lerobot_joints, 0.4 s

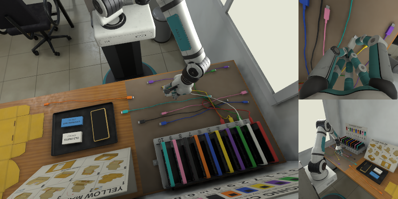R joints -34 35 103 -10 52 -106, 491 252 869, -5 -21 -98, -84 54 -7, 1, tips 0 -11 147, 41 -14 146, 6 -5 147, 1 6 149, -6 -2 150. Torso joints 654. Base. Camera 803 66 1599, -38 6 -92, 20 98 -2
{"j1.pos": -34.3, "j2.pos": 35.0, "j3.pos": 102.5, "j4.pos": -10.2, "j5.pos": 52.1, "j6.pos": -105.6, "grip.pos": 0, "thumb_x.pos": 0.0, "thumb_y.pos": -11.0, "thumb_z.pos": 147.0, "index_x.pos": 41.5, "index_y.pos": -13.7, "index_z.pos": 145.7, "middle_x.pos": 5.9, "middle_y.pos": -4.9, "middle_z.pos": 146.9, "ring_x.pos": 0.8, "ring_y.pos": 6.2, "ring_z.pos": 149.2, "little_x.pos": -6.3, "little_y.pos": -1.9, "little_z.pos": 150.3, "t1.pos": 654.0, "forward.pos": 0.0, "left.pos": 0.0, "turn_left.pos": 0.0}

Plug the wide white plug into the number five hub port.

{"j1.pos": -36.4, "j2.pos": 35.0, "j3.pos": 100.2, "j4.pos": -17.6, "j5.pos": 53.4, "j6.pos": -112.3, "grip.pos": 0, "thumb_x.pos": 0.0, "thumb_y.pos": -3.3, "thumb_z.pos": 143.1, "index_x.pos": 36.9, "index_y.pos": -12.4, "index_z.pos": 144.7, "middle_x.pos": -4.7, "middle_y.pos": -6.4, "middle_z.pos": 143.1, "ring_x.pos": 4.5, "ring_y.pos": -5.8, "ring_z.pos": 142.9, "little_x.pos": 7.1, "little_y.pos": 1.9, "little_z.pos": 143.6, "t1.pos": 654.0, "forward.pos": 0.0, "left.pos": 0.2, "turn_left.pos": 0.0}
